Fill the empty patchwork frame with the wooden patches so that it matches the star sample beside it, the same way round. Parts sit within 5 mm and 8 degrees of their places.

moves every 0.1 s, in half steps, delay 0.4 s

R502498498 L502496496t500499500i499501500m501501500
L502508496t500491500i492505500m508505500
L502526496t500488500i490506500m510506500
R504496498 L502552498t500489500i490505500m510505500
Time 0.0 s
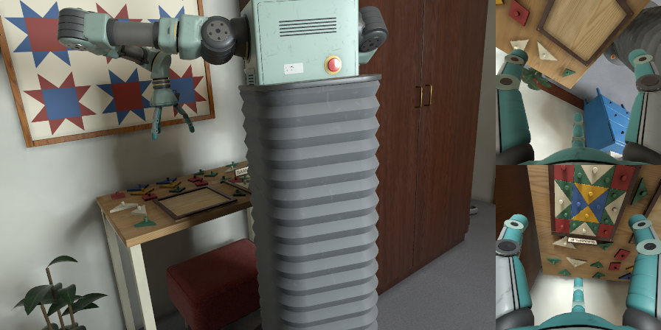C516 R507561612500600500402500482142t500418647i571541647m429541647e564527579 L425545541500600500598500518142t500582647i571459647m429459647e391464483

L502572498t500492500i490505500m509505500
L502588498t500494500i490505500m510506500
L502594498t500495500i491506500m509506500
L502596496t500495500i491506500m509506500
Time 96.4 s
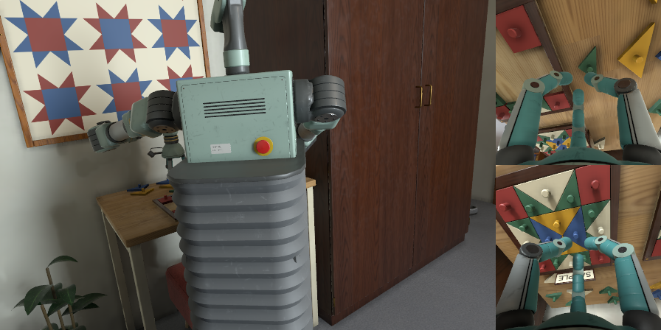C516 R498595594500600500401500515021t500481646i516509646m484509646e543562546 L411601592500600502424498565022t500519646i516491646m483491646e370544535

L369504564504474502500
L377506560504476502500
L401506549502482502500
L427506533502488504500
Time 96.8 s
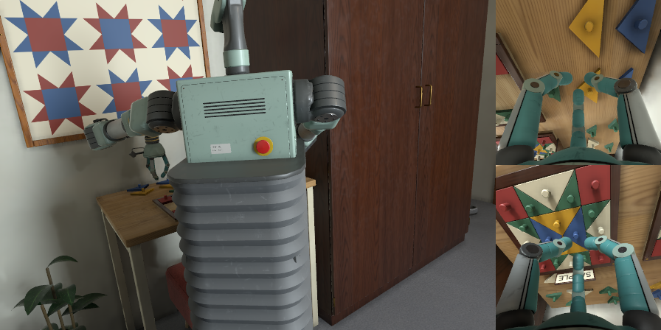C516 R498595594500600500401500515021t500481646i516509646m484509646e543562546 L388601604499600503415497553022t500519646i516491646m483491646e368541534

L460502517
hold
hold
hold
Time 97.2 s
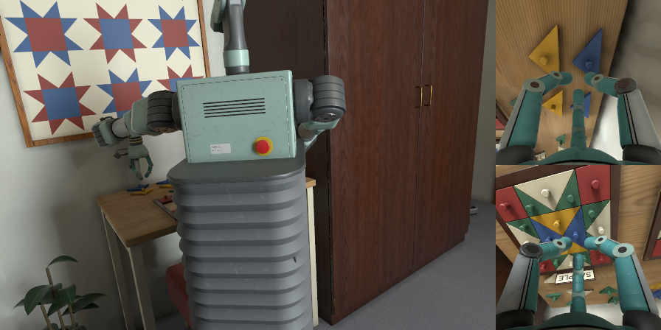C516 R498595594500600500401500515021t500481646i516509646m484509646e543562546 L368602614498600504409497542022t500519646i516491646m483491646e373541540

hold
hold
hold
L504496496
hold
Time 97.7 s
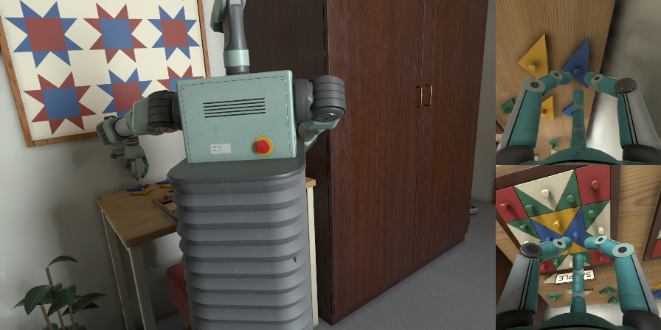C516 R498595594500600500401500515021t500481646i516509646m484509646e543562546 L364603616497600505409495540022t500519646i516491646m483491646e375540542

L504496496
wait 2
L502514496
L500532496
L500544496
L500544498t500497500i497502500m503502500
L500534498t500496500i496502500m504502500
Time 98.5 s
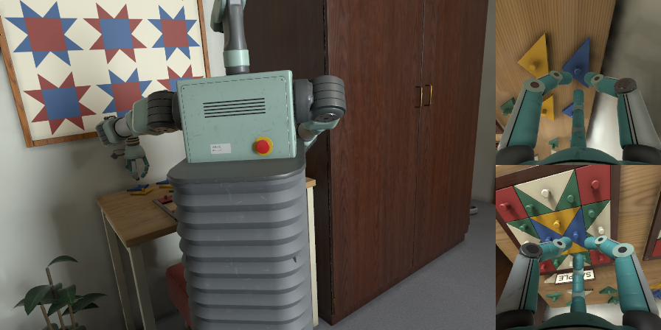C516 R498595594500600500401500515021t500481646i516509646m484509646e543562546 L364603616497600505409495540022t500519646i516491646m483491646e375540542

L502522498t500496500i496502500
L502510498t500496500i496502500m504502500
Lt500496500i496502500m504502500
L502498496t500496500i496503500m504502500
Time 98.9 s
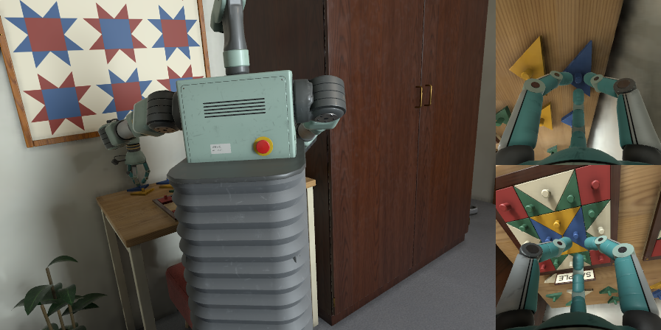C516 R498595594500600500401500515021t500481646i516509646m484509646e543562546 L364611616497600504409495540017t500516646i514492646m485492646e377544543

L502494496t500499500i499501500m501500500
L502480496t500497498i495503497m505503497
L504464496t500493496i491505494m509505494
L512444490500502500500t500492496i489507493m511506494
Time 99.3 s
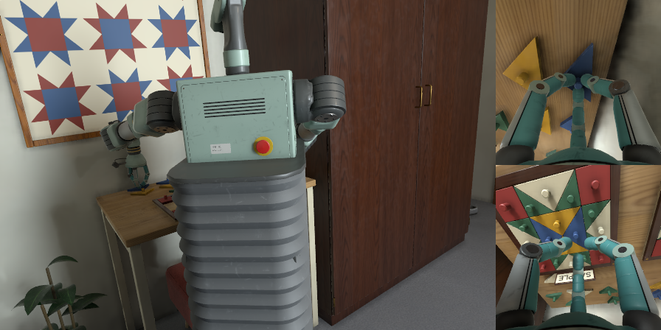C516 R498595594500600500401500515021t500481646i516509646m484509646e543562546 L364613616497600505409495540010t500513647i511493647m489493647e378545543

L528436478500506500500t500492496m510506494
L555442459500524500500i490506494
L583456439500544500500
L605474424500562500500
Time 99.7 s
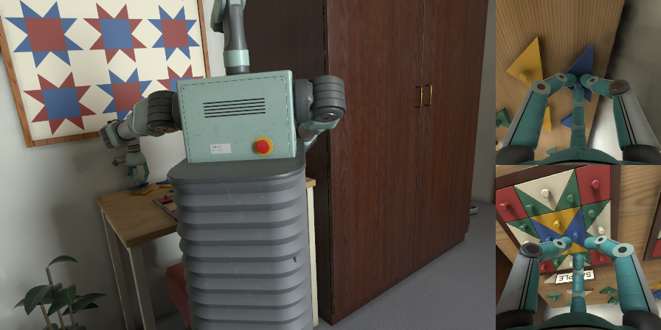C516 R498595594500600500401500515021t500481646i516509646m484509646e543562546 L364610616497600505409495540008t500512646i510494646m490494646e377544543

L619486416500572498500
L625494410500578498500
L627496410498580498500
L627496410498582498500
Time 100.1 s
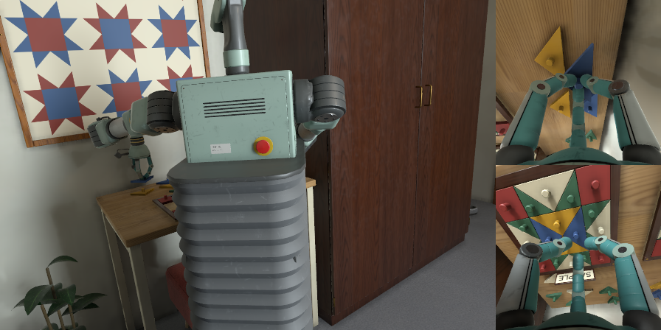C516 R498595594500600500401500515021t500481646i516509646m484509646e543562546 L373601609497600505416495554008t500512646i510494646m490494646e370540537

L627498410498582498500
L627498410500582498500
L627498410500580498500
L627498412500580500500
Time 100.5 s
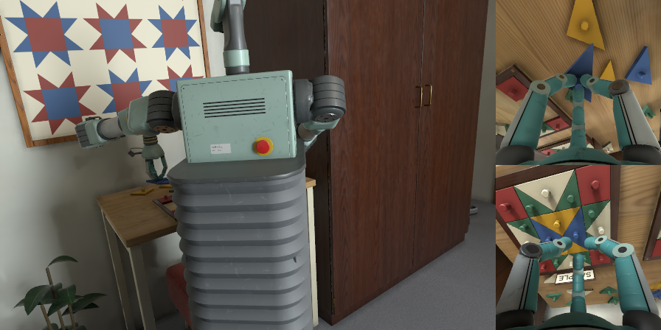C516 R498595594500600500401500515021t500481646i516509646m484509646e543562546 L397600593500600506453495588008t500512646i510494646m490494646e363539527

L625502412500580500500
L623506414500578500500
L615510418498574498500
L597508431498560498500
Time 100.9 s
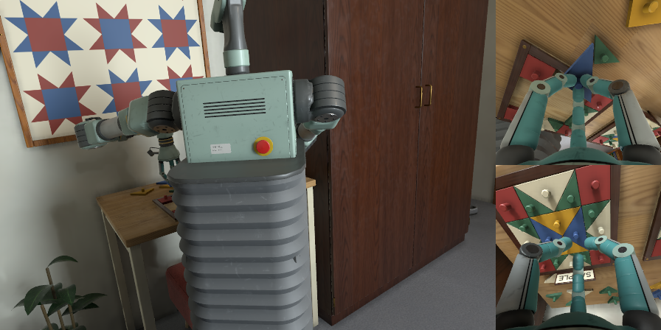C516 R498595594500600500401500515021t500481646i516509646m484509646e543562546 L415601580503600505492495600007t500512646i510494646m490494646e363539527

L571506449498542498500
L542502471500524500500
L520500484
hold
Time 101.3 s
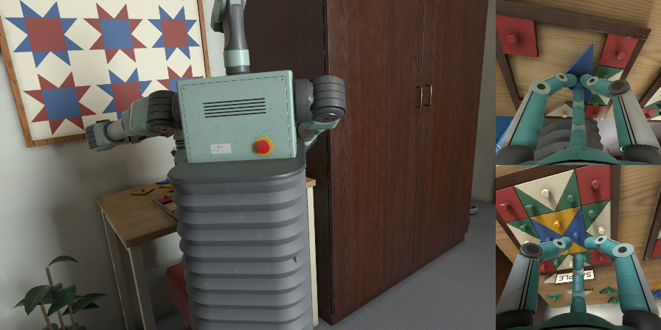C516 R498595594500600500401500515021t500481646i516509646m484509646e543562546 L435602566505600504536495593007t500512646i510494646m490494646e368543533

hold
hold
hold
hold
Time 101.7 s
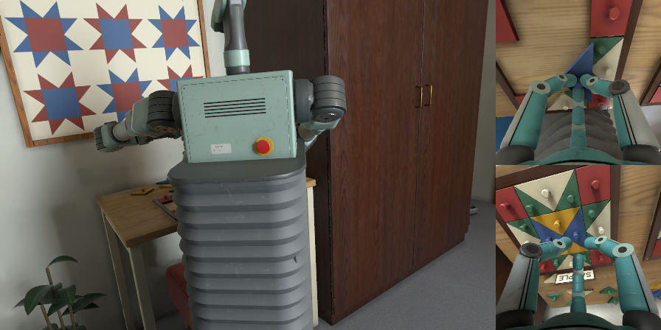C516 R498595594500600500401500515021t500481646i516509646m484509646e542562546 L442603561505600503550495587007t500512646i510494646m490494646e373545538

L500498500
hold
Lm509506495
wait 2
L500510496
L498522496
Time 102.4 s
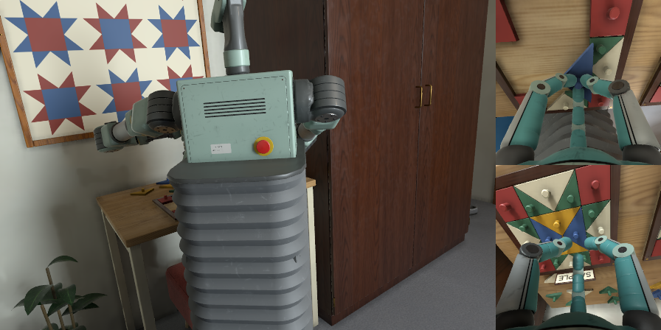C516 R498595594500600500401500515021t500481646i516509646m484509646e542562546 L442603561505600503549495587007t500512646i510494646m490494646e373545538

L498530496
L500528498
L502524498
L502518498
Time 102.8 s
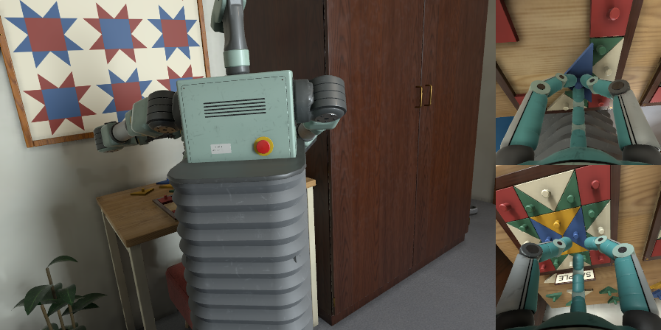C516 R498595594500600500401500515021t500481646i516509646m484509646e542562546 L442604562505600503549495587008t500512646i510494646m490494646e373546538

L504512498
L504510498
hold
L504504500
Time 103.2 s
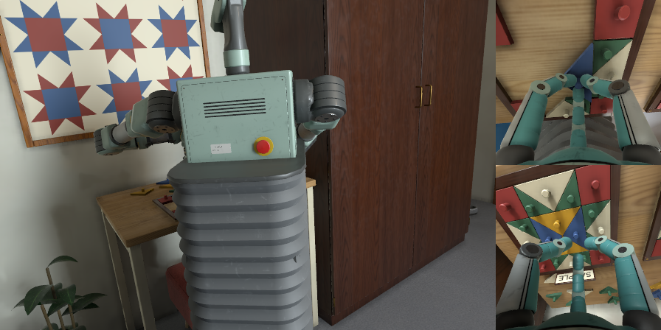C516 R498595594500600500401500515021t500481646i516509646m484509646e543562546 L442609561505600503549495587008t500512646i510494646m490494646e373548537

hold
hold
hold
L502496498t500494497i493505496m507504496
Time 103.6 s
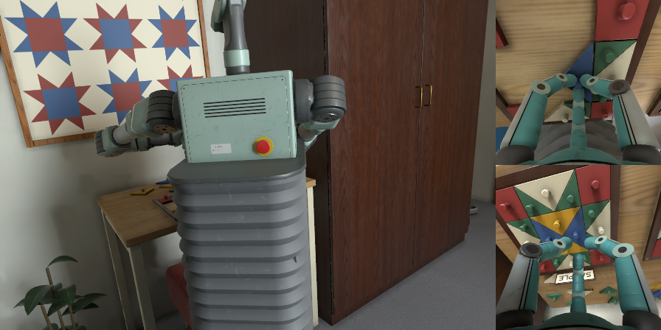C516 R498595594500600500401500515021t500481646i516509646m484509646e543562546 L442611561505600503549495587008t500512646i510494646m490494646e373549537

Lt500498499i498502499m502501499
L502494498t500501500i501500500m499500500
Lt500502500i502499500m498499500
Lt500503500i503498500m497499500
Lt500504500i503498500m497498500
Lt500504500i504498500m497498500
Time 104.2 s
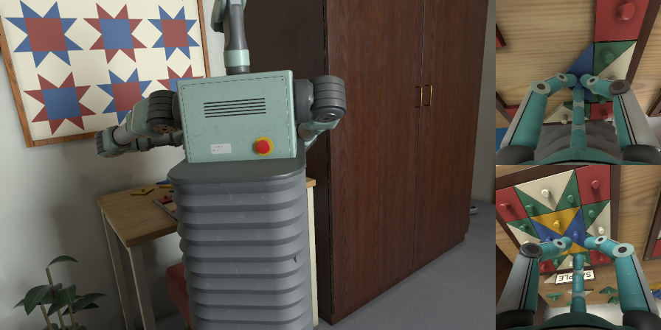C516 R498595594500600500401500515021t500481646i516509646m484509646e542562546 L442612562505600503549495587008t500512646i510494646m489494646e373550537

Li503498500
Lm498499500
hold
Lm499499500
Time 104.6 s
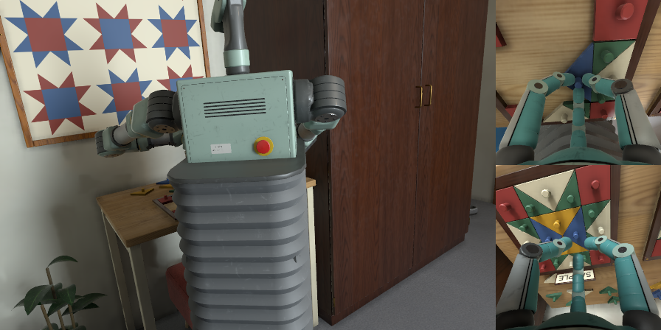C516 R498595594500600500401500515021t500481646i516509646m484509646e542562546 L442611562505600503549495587015t500516646i513492646m486493646e373549537

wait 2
R508496490508492502500 L502472498
R514496482516484504500 L502444498
R522496472524478506500 L502416502498500504500
R531496464528474506500 L504406504496500508500
R547492445534472507500 L504416506496502510500
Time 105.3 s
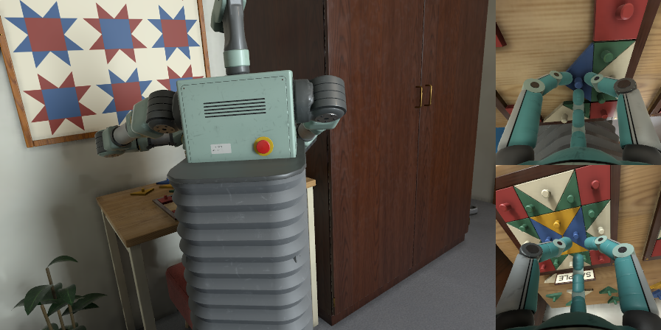C516 R498595594500600500401500515021t500481646i516509646m484509646e542562546 L442611562505600503549495587021t500519646i516491646m483491646e373549537

R565490421536470507500 L504434506496502508500
R581490403536470503500 L502460504
R588488397534472499500
R592490397530474494500
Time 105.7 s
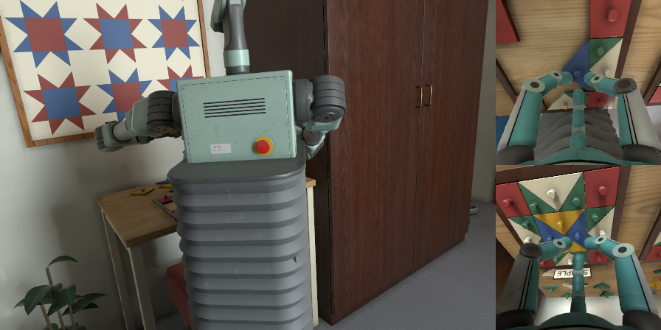C516 R501594591497599511400496504021t500481646i516509646m484509646e550568543 L442600562504600502549496587022t500519646i516491646m483491646e374544540

R595490401526478492500e619514436
R599492407518482490500e617500438 L500498498
R603494414510488488500
R605498424496496486500
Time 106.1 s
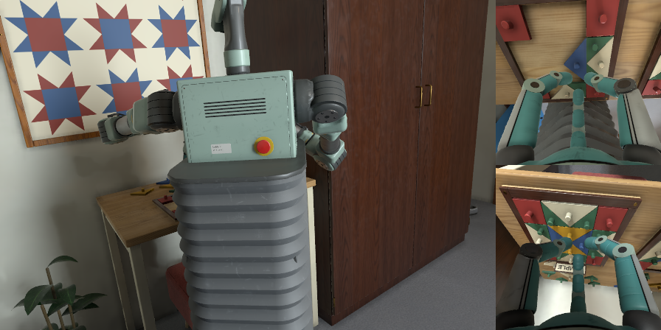C516 R512593578491595531401495486022t500481646i516509646m484509646e568578534 L443592563500600500550500587022t500519646i516491646m483491646e376539543

R609504434480506486500
R613514448476516486500
R617524458478524486500
R621528462484528486500
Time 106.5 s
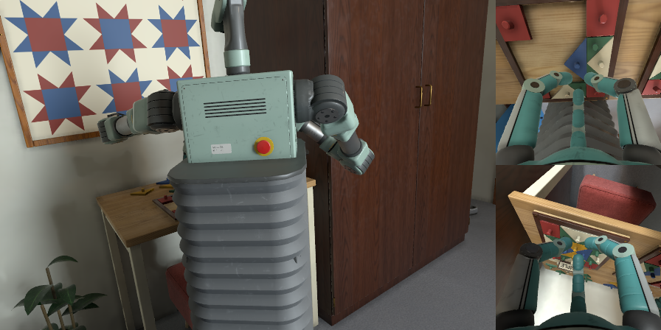C516 R529592563492590542403503475022t500481646i516509646m484509646e588579523 L443592563500600500550500587022t500519646i516491646m483491646e376539543

R625530460486532486500
R627526454488534488500
R627524446488534488500
R625518440488536488500
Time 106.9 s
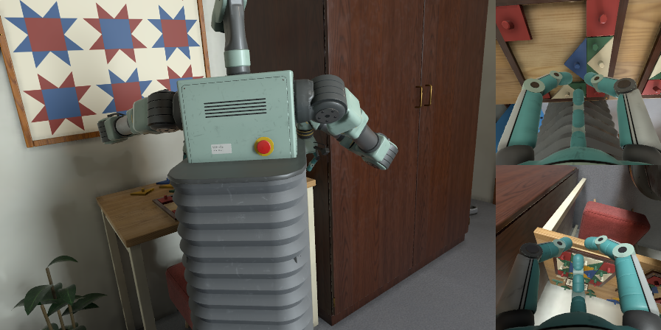C516 R550595552503595532402509482022t500481646i516509646m484509646e607573511 L443592563500600500550500587022t500519646i516491646m483491646e376539543

R623514434488536488500
R619510430490536488500
R613506428492534488500e546470397
R595502435494532492500
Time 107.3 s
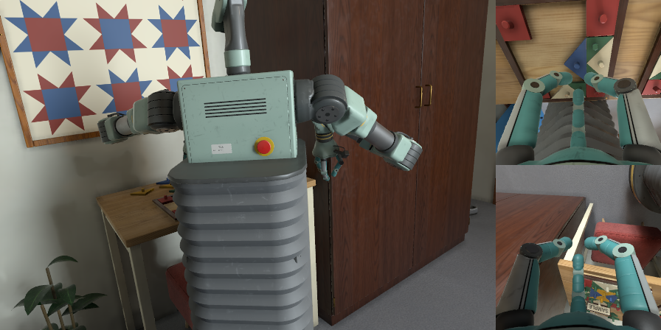C516 R569599546514596524401514498022t500481646i516509646m484509646e616572499 L443592563500600500550500587022t500519646i516491646m483491646e376539543

R573500447498528496500
R545498467500520500500
R522498482
hold
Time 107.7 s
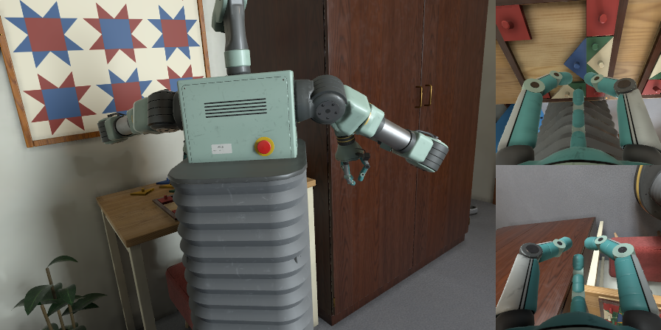C516 R592602533525596513404522520022t500481646i516509646m484509646e626567477 L443592563500600500550500587022t500519646i516491646m483491646e376539543

hold
hold
hold
hold
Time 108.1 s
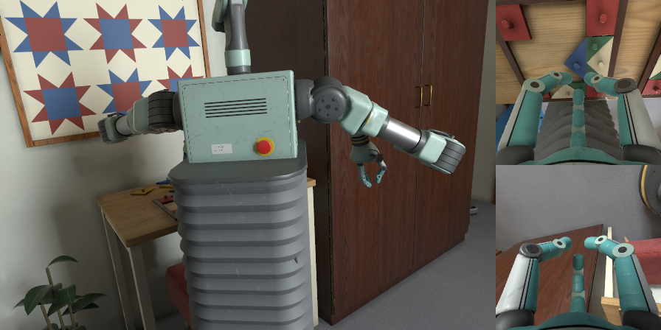C516 R600602527526596510407522530022t500481646i516509646m484509646e627567470 L443592563500600500550500587022t500519646i516491646m483491646e376539543

hold
R498496496 L498498498
hold
hold
L498498498
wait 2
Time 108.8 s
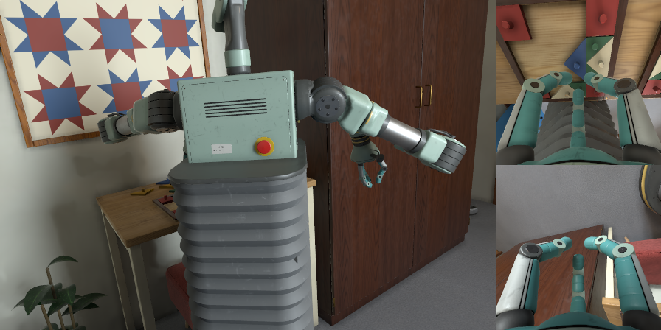C516 R600602527527596510407523530022t500481646i516509646m484509646e627567470 L443592563500600500550500587022t500519646i516491646m483491646e376539543

B501498500
B505491500
B512481500
B518470500
B524461500
B528453500
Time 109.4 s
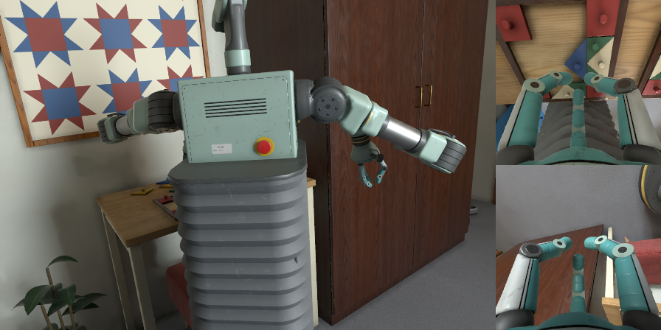C516 R600601527527596510407523530022t500481646i516509646m484509646e629567471 L443592563500600500550500587022t500519646i516491646m483491646e377539544

B532447500
B533444500
B534444500
B533445499
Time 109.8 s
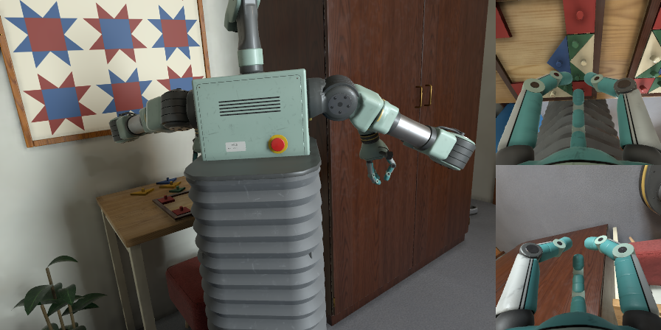C516 R614602533527596510407523530022t500481646i516509646m484509646e645567478 L457592569500600500550500587022t500519646i516491646m483491646e394539551

B531448499
B528454500
B524461500
B518470500
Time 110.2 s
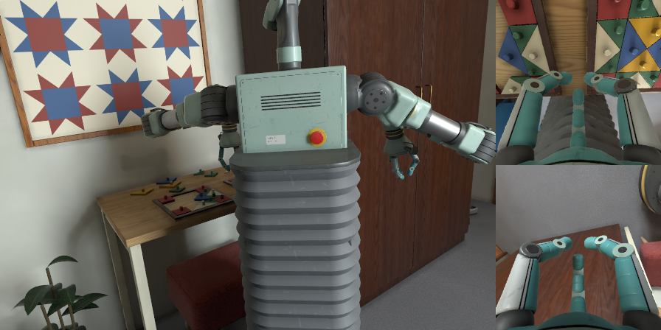C516 R640602544526596510407522530022t500481646i516509646m484509646e671567488 L483592580500600500550500587022t500519646i516491646m483491646e419539561

B511481500
B505492500
hold
hold
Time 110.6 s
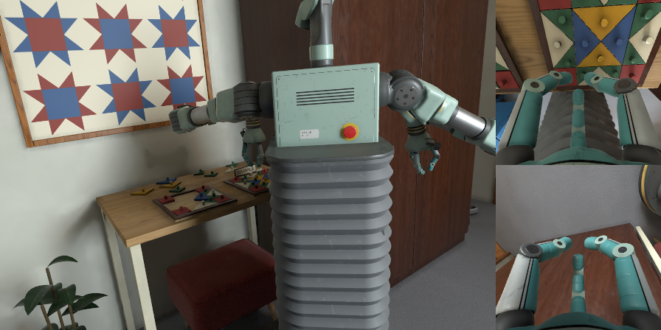C516 R661602552526596510407522530022t500481646i516509646m484509646e690566496 L504592588500600500550500586022t500519646i516491646m483491646e437539568

hold
hold
hold
hold
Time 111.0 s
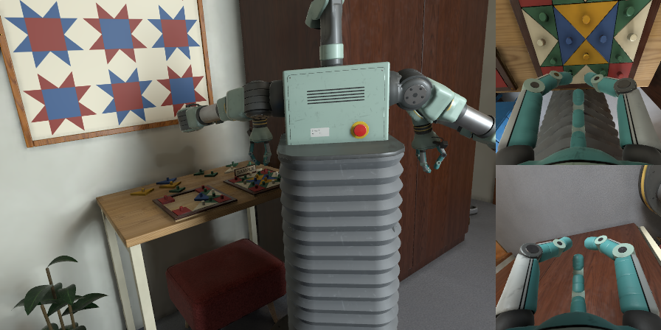C516 R664601553527596510407523530022t500481646i516509646m484509646e692566497 L507592589500600500550500586022t500519646i516491646m483491646e439539569

hold
hold
hold
hold
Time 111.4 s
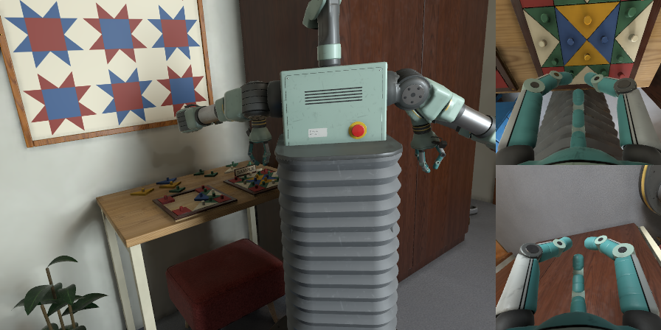C516 R664602553526596510407522530022t500481646i516509646m484509646e692567496 L507592590500600500550500586022t500519646i516491646m483491646e440539570

hold
L488498520500492500500
L475498546502484500500
L455498583502474500500
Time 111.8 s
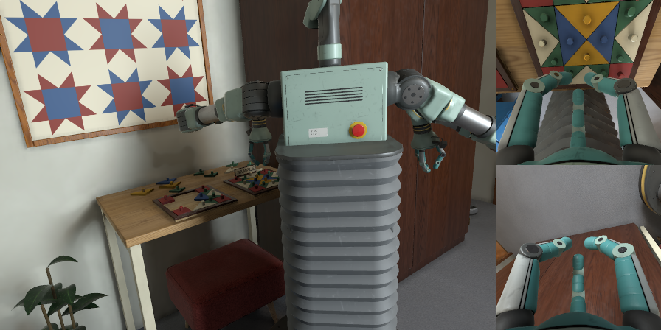C516 R664602553527596510407523530022t500481646i516509646m484509646e692567496 L507592590500600500550500586022t500519646i516491646m483491646e440539570

L438498613502468498500
L428496635504464498500
L422498643504462500500
L422498645504462500500
L422502645504462500500
